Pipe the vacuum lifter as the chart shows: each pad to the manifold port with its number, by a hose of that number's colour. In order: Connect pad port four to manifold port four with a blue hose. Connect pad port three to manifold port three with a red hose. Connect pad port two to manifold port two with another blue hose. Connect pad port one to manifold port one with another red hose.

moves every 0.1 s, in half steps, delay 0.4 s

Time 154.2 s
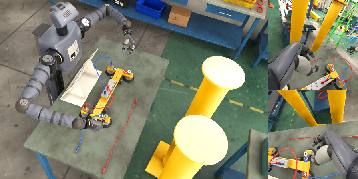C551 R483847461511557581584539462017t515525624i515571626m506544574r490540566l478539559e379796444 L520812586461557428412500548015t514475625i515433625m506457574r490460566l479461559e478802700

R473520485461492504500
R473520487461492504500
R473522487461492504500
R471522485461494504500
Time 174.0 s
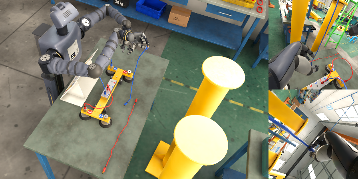C551 R548753540544487411589494545002t512536624i516562625m506545562r490543556l478542550e472776500 L520812586461557428412500548015t514475625i515433625m506457574r490460566l479461559e478803700

R517496548t502515495i502485495
R516494540500496500500t502509497i502490497
R513494533
R508496525500496500500i501490497
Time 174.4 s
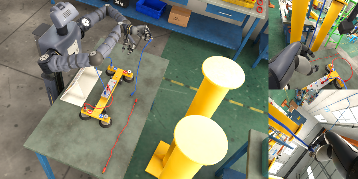C551 R554751556548487413587493549001t512537624i516561625m506545562r490543556l478542550e472766516 L520812586461557428412500548015t514475625i515433625m506457574r490460566l479461559e478803700

R504498518t502512496i501488496
R503498510t502515495i502486495
R501498506t502517494i502484494
Rt503519493i503482493
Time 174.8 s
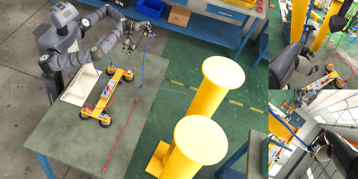C551 R557750565550487414586493551002t513536624i516562625m506545562r490543556l478542550e472766526 L520812586461557428412500548015t514475625i515433625m506457574r490460566l479461559e478803700

R500500500t503521492i503480492
Rt504522492
hold
hold
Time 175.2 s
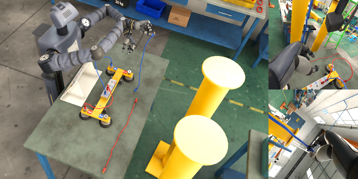C551 R558750566550488414586493551001t512536624i515561625m506545562r490543556l478542550e472766528 L520812586461557428412500548015t514475625i515433625m506457574r490460566l479461559e478803700

hold
hold
hold
hold
